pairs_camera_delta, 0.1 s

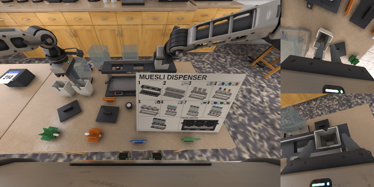R 127 -192 523, -2 -8 100, 100 -2 1, 92. L -338 -73 494, 1 58 81, 12 81 -58, 23. Base. Head 0 54. Camera 1291, 0 -58 -81

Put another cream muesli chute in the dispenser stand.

R: position x=+6 y=+5 z=-28 rotation rx=-1.0 ry=+0.0 rz=+0.0 | L: position x=-15 y=-1 z=+1 rotation rx=+0.0 ry=-5.2 rz=-7.3 grip=+8 | base forward=+0 left=+0 turn_left=+0.0
